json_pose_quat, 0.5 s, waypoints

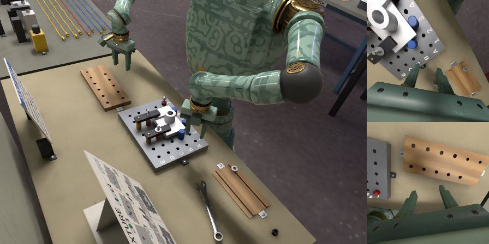R 304 -323 998, 1 0 -100, 26 -97 0, 56. L 327 149 982, 0 0 -100, -48 88 1, 41. Base. Camera 871 563 1681, -54 -47 -69, -72 68 10
{"right": {"position": [0.304, -0.323, 0.998], "rotation": [0.001, 0.991, 0.131, 0.004], "gripper": 0.056}, "left": {"position": [0.327, 0.149, 0.982], "rotation": [0.001, 0.250, -0.968, -0.002], "gripper": 0.041}, "base": [0.000, 0.000, 0.000]}

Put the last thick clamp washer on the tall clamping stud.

{"right": {"rotation": [0.002, 0.991, 0.131, 0.004]}, "left": {"position": [0.270, 0.262, 0.944], "rotation": [0.003, 0.585, -0.811, -0.004]}}
